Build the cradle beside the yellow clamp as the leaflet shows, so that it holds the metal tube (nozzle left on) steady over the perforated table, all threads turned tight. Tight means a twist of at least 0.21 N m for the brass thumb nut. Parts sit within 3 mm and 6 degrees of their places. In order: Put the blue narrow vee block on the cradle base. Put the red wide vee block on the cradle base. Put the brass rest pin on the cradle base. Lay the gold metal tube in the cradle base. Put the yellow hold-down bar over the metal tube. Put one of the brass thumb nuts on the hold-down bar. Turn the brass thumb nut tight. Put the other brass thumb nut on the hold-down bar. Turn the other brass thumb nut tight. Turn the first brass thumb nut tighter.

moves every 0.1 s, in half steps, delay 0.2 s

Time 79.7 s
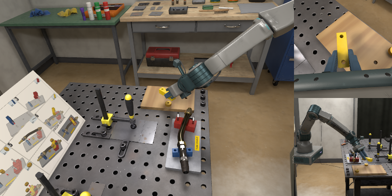C538 R518637426455574550575501566024e617543396

R543474403498462499500e557454460
R541476409500464500500e552458457
R537480416500468500500e545464459
R527494440500476500500e530486481
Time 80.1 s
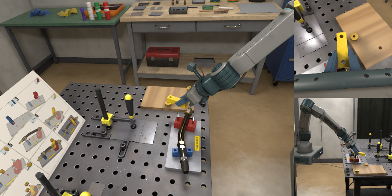C538 R526633408445574538557501582024e629533389

R515510465498486499500e517506505
R504514486498494499500
R502510496
hold
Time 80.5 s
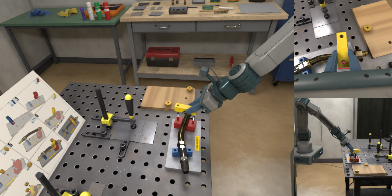C538 R533630393438574526539501592024e636529384

hold
hold
hold
R500502500502500501500
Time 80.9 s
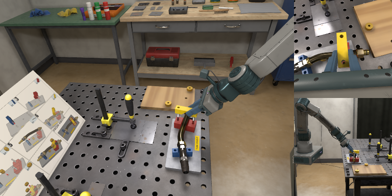C538 R533632392438574525538501592024e636530386

R500506500
R500510500502502501500
R499510502
R500510500
R500510500
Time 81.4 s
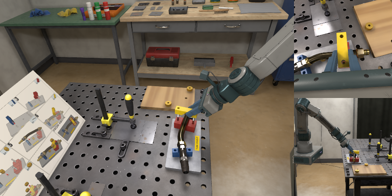C538 R533632392438574526539500592024e636532388

R500512500
R500512500
R500512500
R500510500
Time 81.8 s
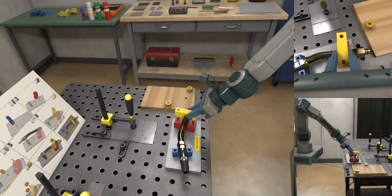C538 R533635392438574527539500592024e635535391

R499508502
R497506501
hold
R503500497
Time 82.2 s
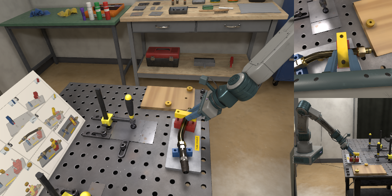C538 R533638392438574526539500592024e635537393

R505500498
R503500503
R500500504
R498498499
